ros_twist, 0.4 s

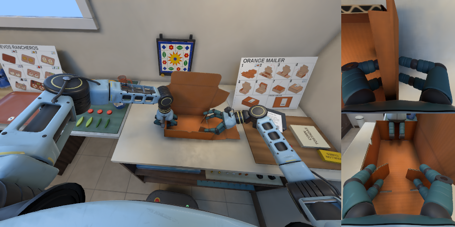R 494 -134 56, 0 87 -50, 100 2 4, 89, tips 20 -53 131, 19 52 131, -19 44 132, -19 -42 131. L 484 89 10, 0 0 -100, -5 100 0, 5, tips 19 7 106, 19 -14 105, -19 -14 105, -19 7 105. Base. Head 8 52. Camera 126 10 580, 61 9 -79, 14 -99 0

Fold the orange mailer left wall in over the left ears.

right_twist: {linear: {x: 0.000, y: 0.000, z: 0.000}, angular: {x: 0.00, y: 0.00, z: 0.00}}
right_gripper: {position: 0.068}
right_thumb: {thumb_x: 0.000, thumb_y: 0.020, thumb_z: -0.004}
right_index: {index_x: 0.000, index_y: -0.019, index_z: -0.007}
right_middle: {middle_x: 0.000, middle_y: -0.021, middle_z: -0.005}
right_ring: {ring_x: 0.000, ring_y: 0.022, ring_z: -0.007}
left_twist: {linear: {x: 0.000, y: -0.001, z: 0.000}, angular: {x: 0.00, y: 0.00, z: 0.00}}
left_gripper: {position: 0.008}
left_thumb: {thumb_x: 0.000, thumb_y: 0.003, thumb_z: 0.005}
left_index: {index_x: 0.000, index_y: -0.006, index_z: 0.004}
left_middle: {middle_x: 0.000, middle_y: -0.006, middle_z: 0.004}
left_ring: {ring_x: 0.000, ring_y: 0.007, ring_z: 0.006}
cmd_vel: {linear: {x: 0.000, y: 0.000}, angular: {z: 0.000}}
head: {pan: 0.00, tilt: 0.00}
